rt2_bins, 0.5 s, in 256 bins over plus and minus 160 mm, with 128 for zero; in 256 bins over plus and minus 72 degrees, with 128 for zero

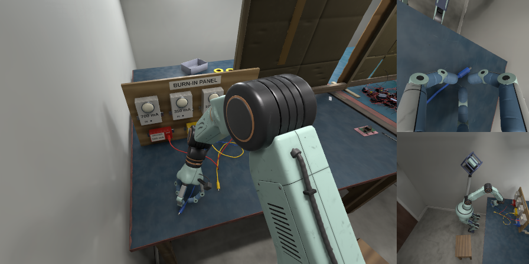R 361 156 781, -43 36 -82, 22 93 29, 22, tips 0 -19 133, 16 9 132, -17 10 132. Base. Head -16 43. Camera 61 187 1408, 70 -20 -68, -28 -96 0

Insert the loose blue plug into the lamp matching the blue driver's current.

0 123 129 112 128 129 124 215 128 128 128 128 128 128 128 128 128 128 128 128 128 128
